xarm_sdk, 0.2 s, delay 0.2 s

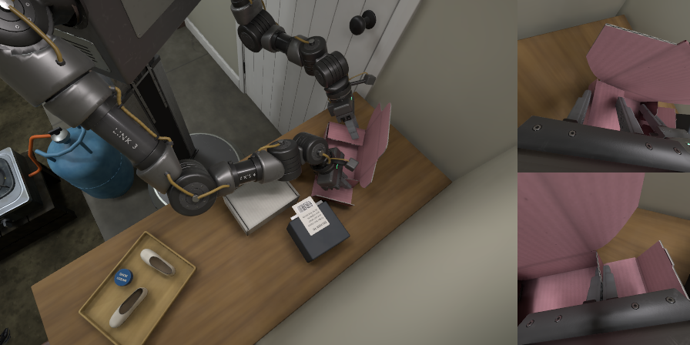R 659 -40 19, 68 11 -72, 16 -99 0, 1. L 622 119 67, 64 -19 -74, 14 -93 35, 45. Base. Camera 529 -434 767, -15 39 -91, 91 41 2
right.set_servo_cartesian([659.4, -40.1, 19.1, -179.9, -43.9, 9.1])
right.set_gripper_position(9)
left.set_servo_cartesian([622.0, 119.4, 67.3, 154.5, -34.5, 23.4])
left.set_gripper_position(351)
base.move(0.0, 0.0, 0.0)

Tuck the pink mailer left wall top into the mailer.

right.set_servo_cartesian([659.1, -39.2, 12.5, -179.8, -44.4, 9.2])
right.set_gripper_position(1)
left.set_servo_cartesian([628.4, 119.6, 37.8, 175.3, -34.8, 11.2])
left.set_gripper_position(221)
